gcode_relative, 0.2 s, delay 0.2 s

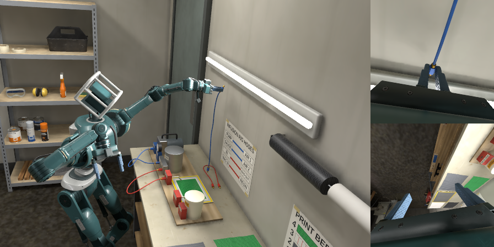R 306 -344 327, 39 -27 -88, 56 83 -1, 110. L 672 337 604, 82 55 -14, -56 83 -1, 16. Base. Camera 937 -1491 1137, -23 89 -39, 96 27 7

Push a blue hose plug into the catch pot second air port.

T2 G91 G1 X-0.4 Y-20.1 Z7.1 A0.0 B0.0 C-5.0 S0.0
